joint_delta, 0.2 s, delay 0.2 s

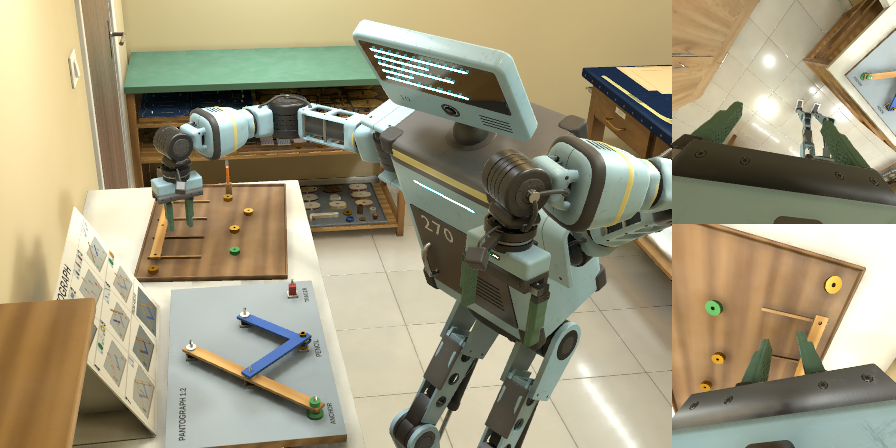R joints 91 81 -69 84 87 -90 -80, 436 -593 92, 0 1 -100, 99 -13 0, 36. L joints 1 132 34 84 128 -99 18, 452 418 389, 0 0 -100, 0 -100 0, 110. Torso joints 444. Base. Camera 1245 1063 1067, -54 -70 -47, -79 61 1

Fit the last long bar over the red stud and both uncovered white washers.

R536473464247494512488500 L498500499500500501500500 T501 B500500500
